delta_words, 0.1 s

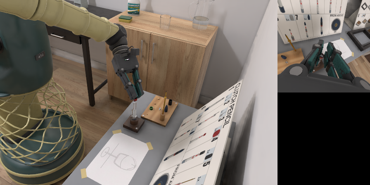R 10 474 602, 36 60 -71, -89 0 -45, 13. Base. Camera 642, 3 62 79, 100 -4 0

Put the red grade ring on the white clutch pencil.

R left 1 down 7 away 1 tipaway 0 close 13 B500500500
